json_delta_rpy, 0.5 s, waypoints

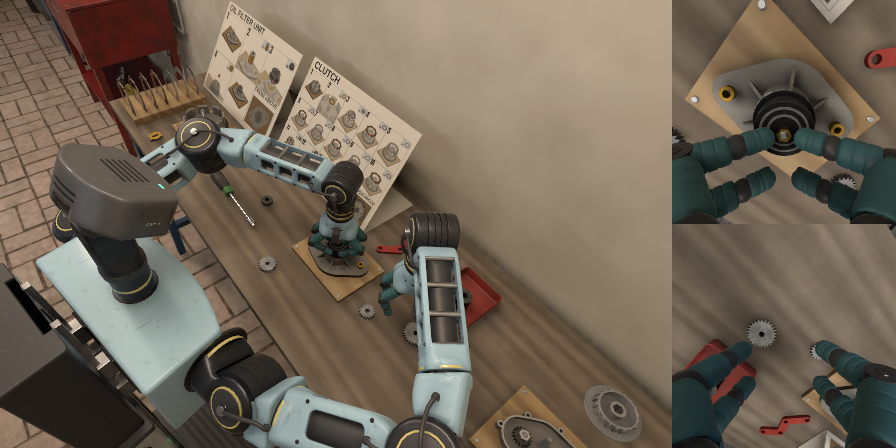R 396 -318 140, 0 0 -100, -55 84 0, 55, tips 18 -36 131, 19 35 131, -19 35 131, -19 -35 131. L 443 -99 65, 0 0 -100, 51 -86 0, 13, tips 19 15 109, 19 -15 109, -19 -14 109, -19 14 109. Base. Camera -21 -451 850, 51 40 -76, 66 -75 5

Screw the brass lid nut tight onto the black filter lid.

{"right": {"position": {"x": 0.1, "y": -0.1, "z": -0.4}, "rotation": {"roll": -0.1, "pitch": 0.0, "yaw": 0.0}, "grip": 0.50, "thumb": {"thumb_x": 0.0, "thumb_y": -0.1, "thumb_z": 0.0}, "index": {"index_x": 0.0, "index_y": -0.3, "index_z": 0.0}, "middle": {"middle_x": 0.0, "middle_y": 0.7, "middle_z": -0.1}, "ring": {"ring_x": 0.0, "ring_y": -0.2, "ring_z": 0.0}}, "left": {"position": {"x": 22.0, "y": -8.1, "z": 0.1}, "rotation": {"roll": -0.2, "pitch": -0.3, "yaw": 77.7}, "thumb": {"thumb_x": 0.0, "thumb_y": 0.0, "thumb_z": 0.1}, "index": {"index_x": 0.0, "index_y": 0.1, "index_z": 0.1}, "middle": {"middle_x": 0.0, "middle_y": 0.4, "middle_z": -0.6}, "ring": {"ring_x": 0.0, "ring_y": 0.1, "ring_z": -0.2}}, "base": {"forward": 0.5, "left": 0.1, "turn_left": 0.0}}
